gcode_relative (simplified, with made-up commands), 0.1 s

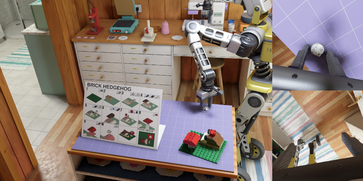R 488 -285 230, 0 0 -100, 0 -100 0, 110. L 157 440 30, 0 0 -100, 44 90 0, 45. Base. Camera -332 1689 1019, 52 -66 -55, -81 -58 -8

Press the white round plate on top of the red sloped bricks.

T2 G91 G1 X0.0 Y-0.1 Z-2.1
